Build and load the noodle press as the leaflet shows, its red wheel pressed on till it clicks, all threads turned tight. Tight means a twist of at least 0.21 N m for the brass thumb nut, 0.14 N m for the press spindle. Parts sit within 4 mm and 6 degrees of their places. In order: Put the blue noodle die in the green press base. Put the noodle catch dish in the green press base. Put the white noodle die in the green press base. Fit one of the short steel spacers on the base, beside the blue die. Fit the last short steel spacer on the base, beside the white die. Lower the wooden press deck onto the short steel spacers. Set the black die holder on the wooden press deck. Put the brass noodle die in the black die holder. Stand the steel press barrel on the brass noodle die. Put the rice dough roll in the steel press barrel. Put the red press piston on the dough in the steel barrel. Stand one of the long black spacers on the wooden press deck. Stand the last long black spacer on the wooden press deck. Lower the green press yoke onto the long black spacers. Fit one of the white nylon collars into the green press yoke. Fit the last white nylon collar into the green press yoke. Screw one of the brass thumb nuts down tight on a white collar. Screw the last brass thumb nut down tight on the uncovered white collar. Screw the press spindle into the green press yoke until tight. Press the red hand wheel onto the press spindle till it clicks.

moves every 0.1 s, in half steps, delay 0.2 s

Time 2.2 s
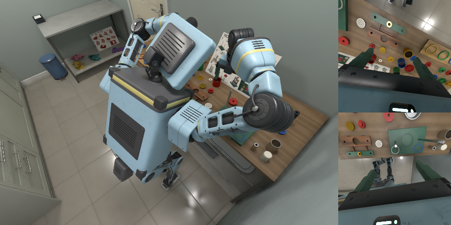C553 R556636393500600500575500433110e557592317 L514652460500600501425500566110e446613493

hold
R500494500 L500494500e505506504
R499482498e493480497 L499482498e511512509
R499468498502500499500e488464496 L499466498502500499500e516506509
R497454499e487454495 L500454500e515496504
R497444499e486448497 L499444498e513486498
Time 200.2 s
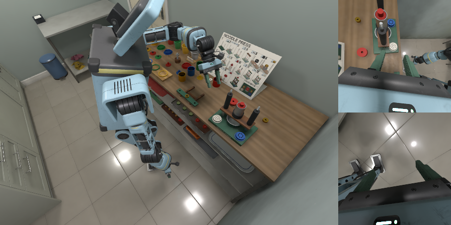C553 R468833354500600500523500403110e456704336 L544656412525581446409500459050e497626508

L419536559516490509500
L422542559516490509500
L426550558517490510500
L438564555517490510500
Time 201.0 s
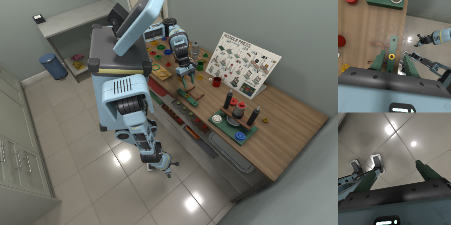C553 R468833354500600500523500403110e456704336 L514679437520593471417501445050e487629528

L496562505509494506500
L498540501505496504500
L500514500
hold
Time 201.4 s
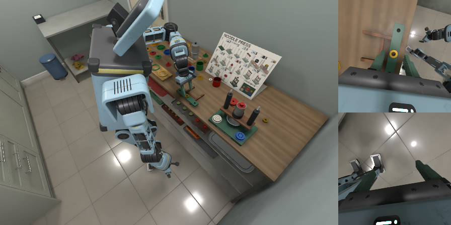C553 R468833354500600500523500403110e456704337 L513695439516596479420501440050e488636526

hold
L500518500
L502536499
L500544500
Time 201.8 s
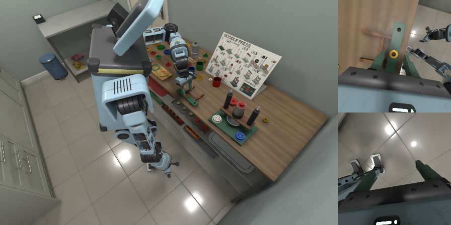C553 R468833354500600500523500403110e456704337 L513697439516597480420501440050e488637526

L500540500500502500500
L500536500
L500530500500500500500
L500516500
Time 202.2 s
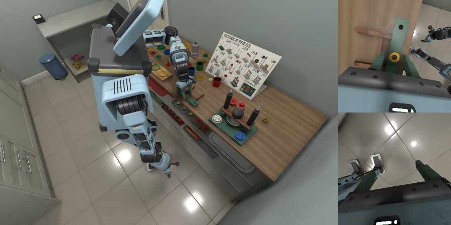C553 R468833354500600500523500403110e456704337 L513706439516597480420501440050e487642525

hold
L500500500
hold
L500500500500500500493
hold
L500500500500500500493
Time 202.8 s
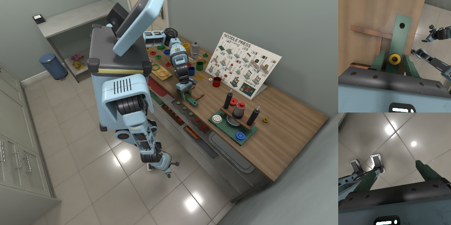C553 R468833354500600500523500403110e456704337 L513709439516597480420501440050e487644525

L500500500500500500493
hold
L500500500500500500493
hold
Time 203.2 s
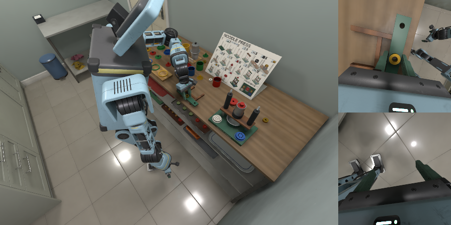C553 R468833354500600500523500403110e456704337 L513709439516597480420501440036e487644525

hold
L500496500
L500472500500500500493
L500446500500500500504e507464503
L502438499
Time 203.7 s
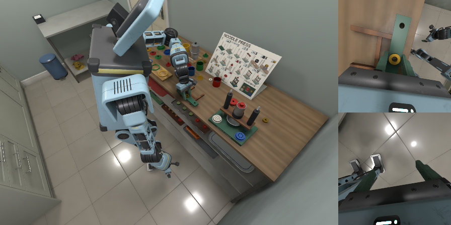C553 R468833354500600500523500403110e456704337 L513708439516597480420501440034e487644525

L500444500
L500466500
hold
L500498500
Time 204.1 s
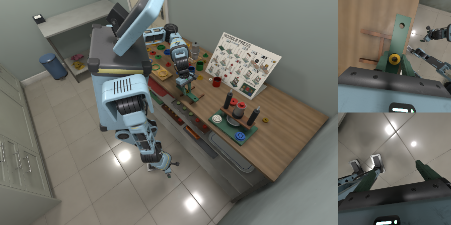C553 R468833354500600500523500403110e456704337 L513696439516597480420501440034e488637526

hold
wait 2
B501498497
B505492489
B509484478
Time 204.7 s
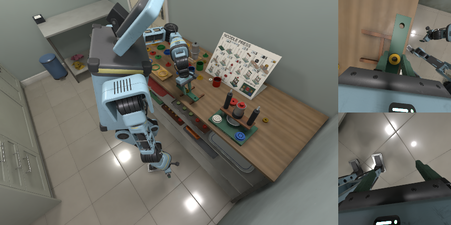C553 R468833354500600500523500403110e456704337 L513696439516597480420501440034e488637526

B513476469
B515472463
L501498497 B516471462
B515474466
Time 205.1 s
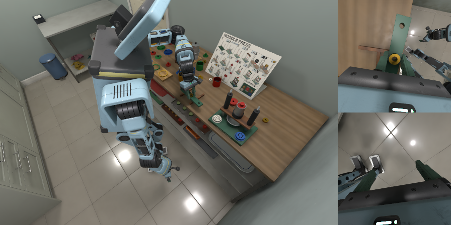C553 R469833344500600500515500401110e456704330 L520696426514597479416501446034e499637516

B511480473
B507487483
hold
hold
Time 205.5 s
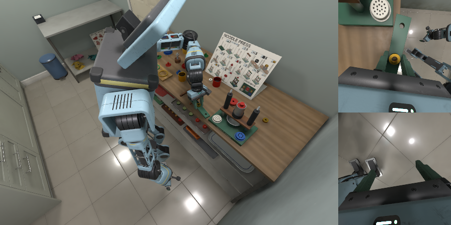C553 R470833331500600500506500400110e455704317 L529697407512597478411501455034e517637498

hold
hold
hold
hold
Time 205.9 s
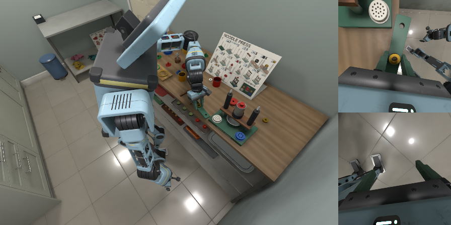C553 R469833331500600500506500400110e455704315 L528696407512597477411501455034e519637496

hold
hold
L511476478500498500500
L525456451500496500500
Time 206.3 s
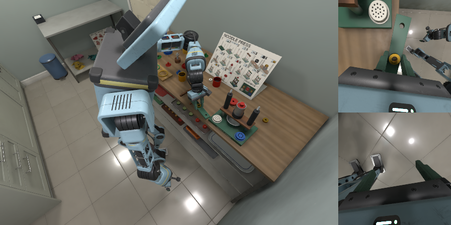C553 R470833331500600500505500400110e455704315 L528696406512597478411501455034e519637496

L534438433500494500500
L540432428499492498500
L547426431498492497500
L550424436499492498500
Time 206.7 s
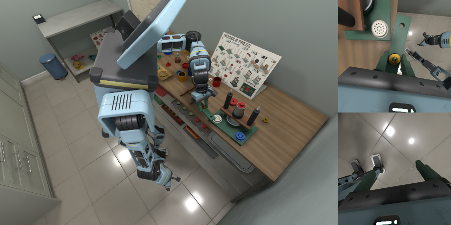C553 R470833330500600500505500400110e455704315 L534687395513597478412501452034e522633487

L556422444497492499500
L562420452497492499500
L569420467499492498500
L577420481499492498500
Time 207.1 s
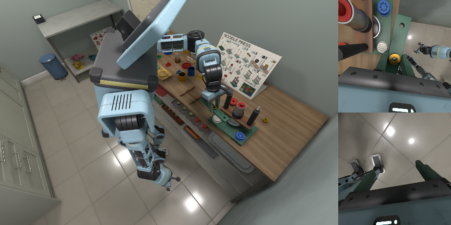C553 R470833330500600500505500400110e455704315 L546670382515596478416501446034e525625472

L580424500499492498500
L582430514499492498500
L585438521499492498500
L581452522499492498500
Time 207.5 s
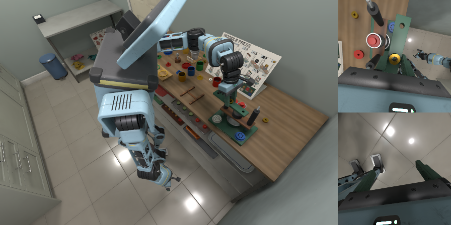C553 R470833330500600500505500400110e455704315 L563654379516596479419501441034e524616462

L562480516501492497500
L536508509501494497500
L515514504
hold
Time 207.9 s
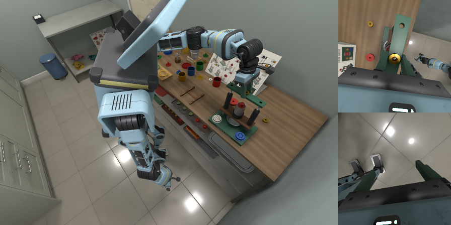C553 R470833330500600500505500400110e455704315 L578647383518596479422501437034e523611455

hold
hold
L498506501501500502500
L498516501502500503500
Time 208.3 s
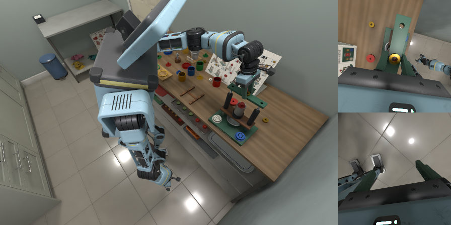C553 R470833330500600500505500400110e455704315 L579648383519596479423501436034e523612454

L497518499
L497512499
L498510501
L498512501
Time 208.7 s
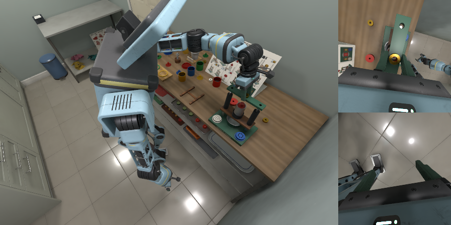C553 R470833331500600500505500400110e455704315 L579652383517597480423501436034e523613454

L500512500
L500510500
hold
hold
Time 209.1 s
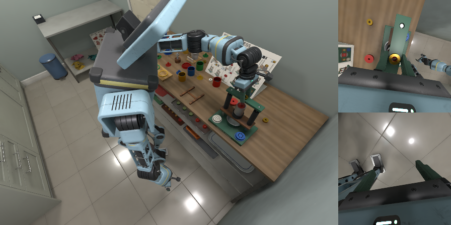C553 R470833331500600500505500400110e455704315 L579655383517597481423501436034e523615455

hold
hold
L498510501501500502500
L498522501
L500522500
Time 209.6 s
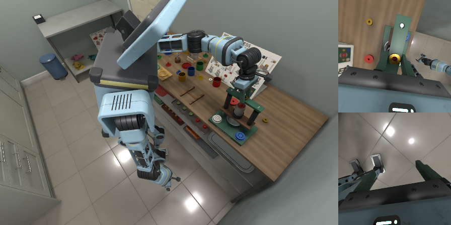C553 R470833331500600500505500400110e455704315 L579655383517597480423501436034e524615455

L500512500
L500504500
hold
L498500501
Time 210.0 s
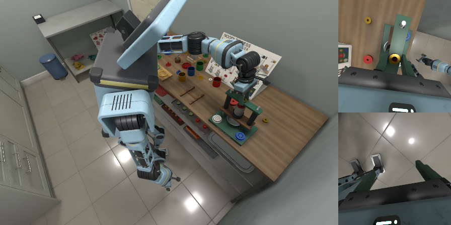C553 R470833331500600500505500400110e455704315 L579660383517597481423501436034e524618455

hold
L500504500503500501512
hold
hold
hold
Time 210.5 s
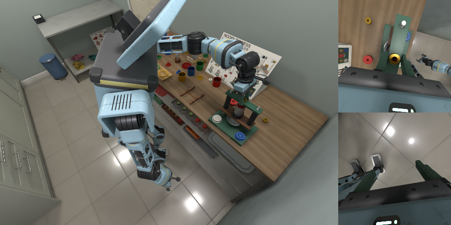C553 R470833330500600500505500400110e455704315 L579660383517597481423501436035e524618455

L500494500
L500468500500498500500
L498442504
L494434526499492498500
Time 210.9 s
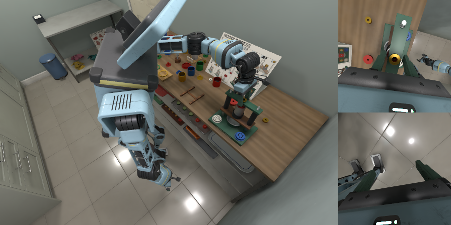C553 R469833331500600500505500400110e455704315 L579660383517597482423501436046e524618454

L492442555498486497500
L488466584498484497500
L483492602498484497500
L480506609499484498500
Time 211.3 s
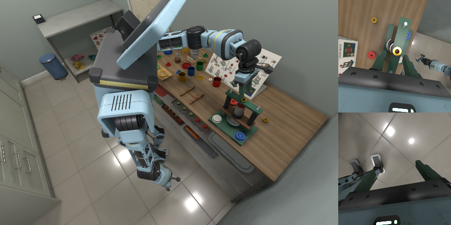C553 R469833330500600500505500400110e455704315 L578647389519596482427502432046e524611461

L479508607499486498500
L481508606499486498500
L482510607499486498500
L480512609499486498500
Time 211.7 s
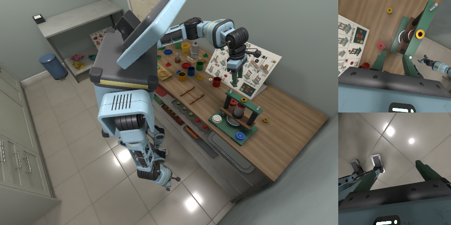C553 R470833331500600500505500400110e455704315 L574647412524596483436503424046e522612486

L480512609499486498500
L482512607499486498500e449508589
L482512607501486497500
L479512607499486496500
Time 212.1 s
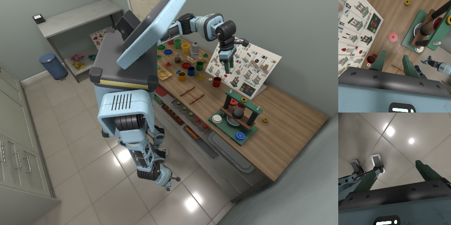C553 R470833331500600500505500400110e455704315 L570649436528595485444503417046e514615508

L479512607498486497500
L482512607499486498500
L482514607499486498500
L482512607501486497500
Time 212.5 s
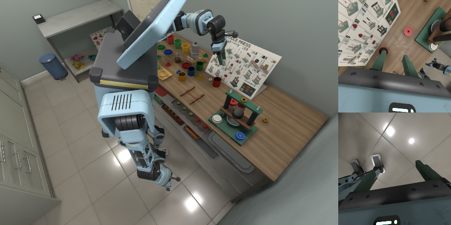C553 R470833330500600500505500400110e455704315 L566652460532594487454503411046e500618526

L480512609501486497500e427504548
L480512609499486498500
L481512606498486497500
L481516606501486497500
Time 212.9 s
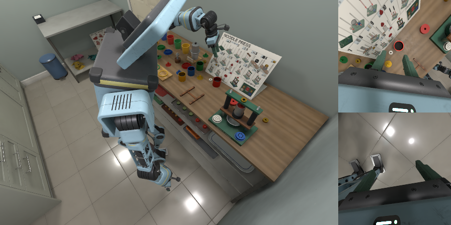C553 R469833330500600500506500400110e455704316 L562655484535593490464504407046e484621538

L480512609501486497500
L480510609499484496500
L480512609499484496500
L480514609499486498500
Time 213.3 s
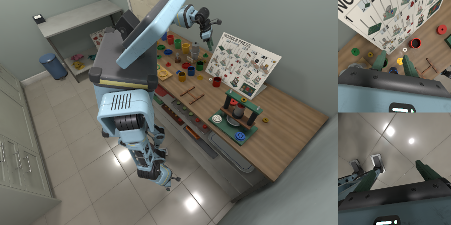C553 R470833331500600500506500400110e455704316 L558657508538592493474503403046e469623546

L482514607499486498500
L482512607501486497500
L480512609499486496500
L480512609499486496500
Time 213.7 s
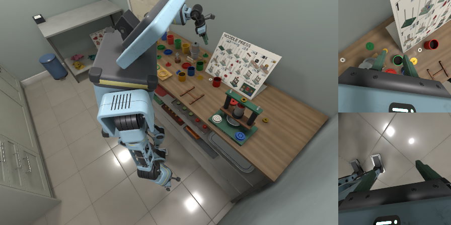C553 R469833331500600500505500400110e455704316 L553660533541591496485503401046e456624549

L480514609501486497500
L481516606501484497500
L481518606499484496500
L481522606499484496500
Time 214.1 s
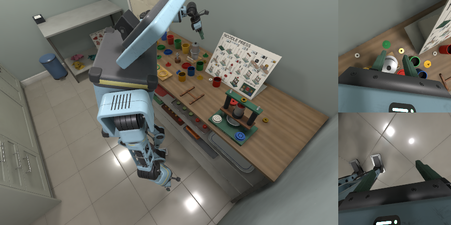C553 R469833331500600500505500400110e455704316 L549663557544590500496502400046e449624550

L480530604501484497500
L481538603501482497500
L483548599499482496500
L485560588499482496500
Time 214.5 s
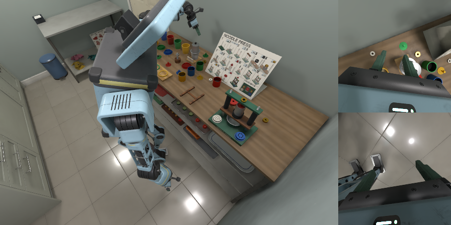C553 R469833331500600500505500400110e455704316 L545668580545589505508502400046e448624550

L487574577501482497500
L490584556502482496500
L494588533502484496500e519516496
L497574514501488497500
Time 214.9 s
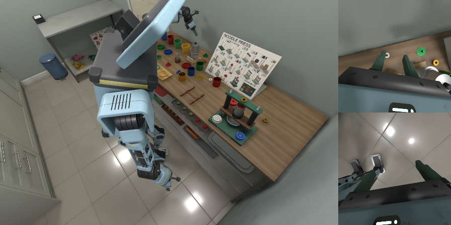C553 R470833331500600500505500400110e455704316 L541682600547588511522500402046e453628549

L501550504501492497500
L498530501
hold
hold
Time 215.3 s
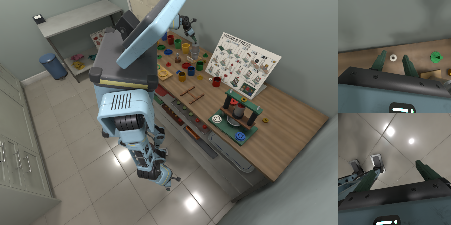C553 R470833331500600500506500400110e455704316 L541697605548587516531500405046e457631548

hold
hold
L501518497500500500496
L499536496
L501542497
